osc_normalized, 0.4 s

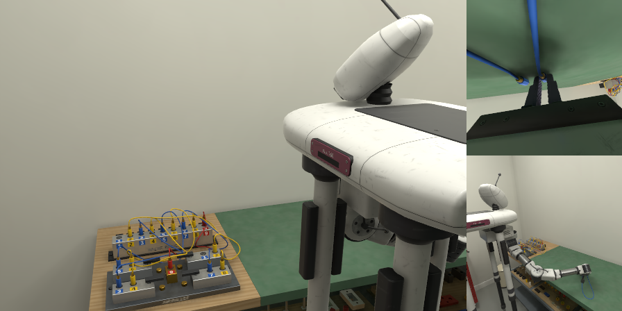R 688 -416 19, 57 51 -65, -67 74 -1, 13. Base. Camera -578 532 774, 92 -25 -29, -27 -96 -2

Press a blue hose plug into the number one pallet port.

[0.005, 0.079, 0.350, -0.058, 0.059, 0.122, 1.00, 0.000, 0.000, 0.000]
